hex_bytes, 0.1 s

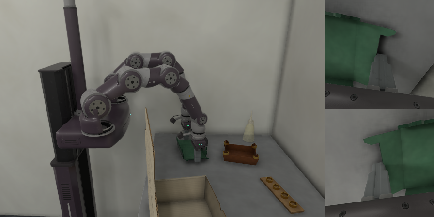R 168 637 1027, 0 100 -2, -14 2 99, 0. L 134 639 1266, 0 100 3, -14 -3 99, 0. Base. Camera 658, 0 33 94, 100 1 0

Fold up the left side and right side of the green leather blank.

7FB8277BE792803803FFE800800800800800800FFF800800800
